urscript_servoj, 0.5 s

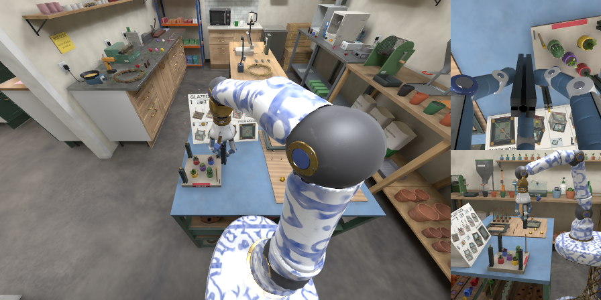R joints -12 8 13 102 -2 73 -25, 415 160 1144, -4 -2 -100, 63 78 -4, 15, tips 0 -20 146, 13 8 146, -10 5 146. Torso joints 583. Base. Head 0 49. Camera 18 151 1605, 66 0 -75, 0 -100 0
servoj([-0.2140, 0.1480, 0.2290, 1.7737, -0.0292, 1.2704, -0.4418])
rq_move(227)
set_thumb([0.000, -0.020, 0.146])
set_index([0.013, 0.008, 0.146])
set_middle([-0.010, 0.005, 0.146])
set_torso([0.583])
set_base([0.000, 0.000, 0.0000])
set_head([0.0003, 0.8493])

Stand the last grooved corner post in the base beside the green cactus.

servoj([-0.2552, 0.1704, 0.2747, 1.7840, -0.0348, 1.2401, -0.5103])
rq_move(254)
set_thumb([0.000, -0.011, 0.142])
set_index([0.003, -0.001, 0.140])
set_middle([-0.002, 0.001, 0.142])
set_base([0.000, 0.000, -0.0001])
set_head([-0.0019, 0.8493])
